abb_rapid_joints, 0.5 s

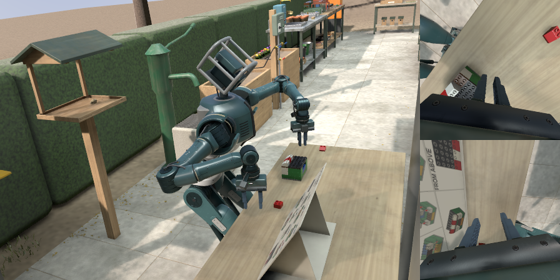R joints 117 114 -108 135 -93 102 -76, 235 -425 136, 1 0 -100, -99 -14 -1, 46. L joints 101 58 -104 126 -88 83 0, 362 213 119, 0 -1 -100, 93 38 -1, 16. Torso joints 300. Base. Camera 527 -1619 917, -32 87 -38, 95 30 -10
T_ROB_R: MoveAbsJ [116.7,114.2,-107.6,135.4,-92.6,102.0,-75.8], vmax, fine, tool0;
T_ROB_R: g_MoveTo 45.6;
T_ROB_L: MoveAbsJ [100.8,57.8,-104.0,125.9,-87.8,82.5,-0.4], vmax, fine, tool0;
T_ROB_L: g_MoveTo 15.7;
Set_torso [299.7];
Set_base [0.0,0.0,0.0];

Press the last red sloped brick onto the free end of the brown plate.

T_ROB_R: MoveAbsJ [116.8,114.1,-107.5,135.4,-92.5,102.1,-75.7], vmax, fine, tool0;
T_ROB_L: MoveAbsJ [100.0,68.2,-107.4,107.3,-88.8,81.6,11.2], vmax, fine, tool0;
Set_base [0.1,-0.1,0.0];
